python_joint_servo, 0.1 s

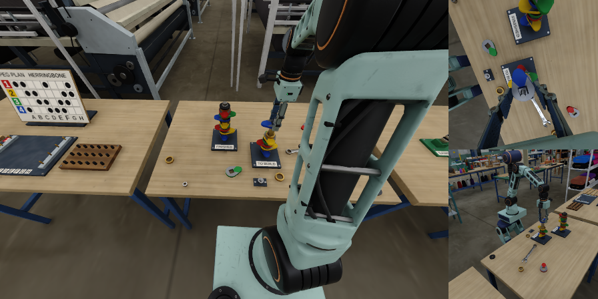R joints -13 17 -22 100 7 65 -102, 487 -45 1069, 0 0 -100, 100 1 0, 55. Torso joints 357. Base. Camera -5 139 1487, 62 3 -78, 5 -100 0
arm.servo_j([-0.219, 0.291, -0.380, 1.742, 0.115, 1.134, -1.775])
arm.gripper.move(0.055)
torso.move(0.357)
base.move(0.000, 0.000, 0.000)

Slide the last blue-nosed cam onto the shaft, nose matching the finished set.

arm.servo_j([-0.209, 0.322, -0.369, 1.789, 0.129, 1.059, -1.786])
arm.gripper.move(0.051)
